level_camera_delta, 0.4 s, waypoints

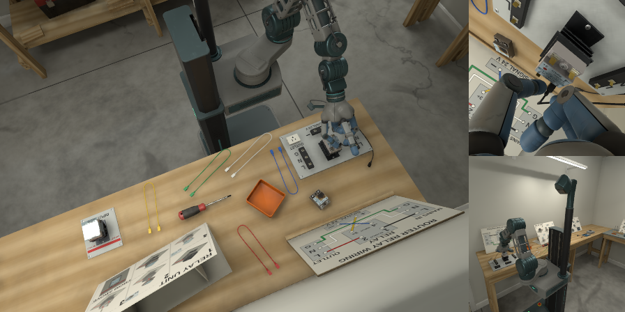R 298 1034 462, 17 72 -67, 98 -3 21, 15, tips 0 -14 156, -24 0 96, 0 20 156, -126 0 136. Base. Camera 1996, -7 92 38, 100 7 0

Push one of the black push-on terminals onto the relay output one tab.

R500498500503502500506t500494501i500500501m500500501r500500499 B500500501
